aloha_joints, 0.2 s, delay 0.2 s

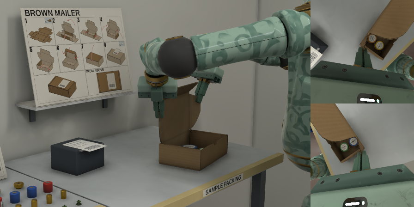R joints 54 50 -50 110 102 -92 12, 482 -188 970, 19 41 -89, 89 -45 -1, 2. L joints 81 37 -85 99 105 -73 8, 505 82 968, 12 -43 -90, -95 -31 2, 2. Torso joints 358. Base. Camera -97 1425 1280, 41 -89 -19, -91 -42 1
[1.419, 0.654, -1.488, 1.723, 1.824, -1.270, 0.139, 0.02, 0.935, 0.869, -0.878, 1.913, 1.774, -1.600, 0.212, 0.02, 0.358, 0.000, 0.000, 0.000]

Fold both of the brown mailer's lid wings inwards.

[1.467, 0.644, -1.579, 1.913, 1.524, -1.295, 0.893, 0.03, 0.934, 0.872, -0.958, 2.109, 1.501, -1.634, 0.893, 0.03, 0.358, 0.000, 0.000, 0.000]
